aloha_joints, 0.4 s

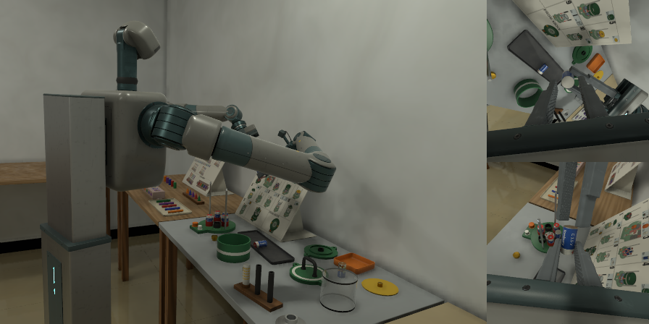R joints 68 40 -65 93 -71 63 -48, 648 -60 1034, 0 79 -62, 100 0 0, 25. L joints 91 30 -89 92 110 -58 -82, 647 -20 1074, 0 -61 -79, 65 -60 47, 40. Torso joints 746. Base. Camera -546 -1138 1348, 70 70 -16, 71 -70 4
[1.593, 0.518, -1.551, 1.614, 1.923, -1.019, -1.432, 0.31, 1.183, 0.691, -1.133, 1.628, -1.231, 1.093, -0.831, 0.19, 0.746, 0.000, 0.000, 0.000]

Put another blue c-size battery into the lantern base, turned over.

[1.564, 0.486, -1.562, 1.604, 1.886, -0.988, -1.416, 0.31, 1.183, 0.691, -1.133, 1.628, -1.230, 1.092, -0.831, 0.00, 0.746, 0.000, 0.000, 0.000]
